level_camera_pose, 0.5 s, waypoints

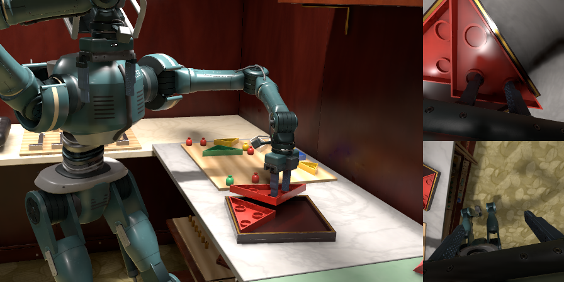R -221 201 1087, 0 100 0, -66 0 -75, 110. L 216 535 1389, 0 100 -1, 69 1 72, 44. Base. Camera 600, 1 27 96, 100 -3 0
R445550522500600500434500425110 L554634597500600499569501572044 B500500500

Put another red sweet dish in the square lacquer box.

L554640597500600499569501573034
